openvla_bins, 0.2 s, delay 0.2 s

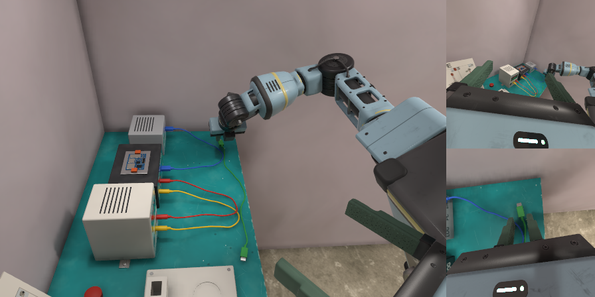R 0 -39 1098, -14 33 93, 98 -11 18, 26. L 103 92 320, -66 -43 62, 75 -36 55, 110. Base. Camera 1469, 5 -79 -61

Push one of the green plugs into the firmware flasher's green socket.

126 131 138 128 129 128 60 128 128 128 128 128 128 255 128 128 128
